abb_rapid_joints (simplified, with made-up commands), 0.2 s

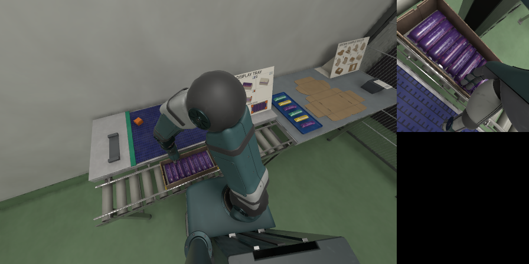R joints -46 22 127 31 -149, 358 263 932, 58 15 -80, -77 -20 -60, 77, tips 15 1 124, 21 93 125, 4 93 125. Torso joints 668. Base. Head -7 56. Camera 11 165 1607, 56 -7 -83, -12 -99 0
MoveAbsJ [-45.9,21.9,127.3,30.7,-148.9], v10, fine, tool0;
g_MoveTo 76.5;
Set_thumb [14.8,1.2,124.2];
Set_index [21.1,92.7,124.9];
Set_middle [4.1,92.8,124.9];
Set_torso [667.6];
Set_base [0.0,0.0,0.0];
Set_head [-6.9,55.9];

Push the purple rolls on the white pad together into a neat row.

MoveAbsJ [-45.9,22.1,127.3,30.6,-148.8], v10, fine, tool0;
g_MoveTo 76.7;
Set_thumb [14.8,2.2,124.2];
Set_index [21.2,93.4,124.5];
Set_middle [4.1,92.6,124.8];
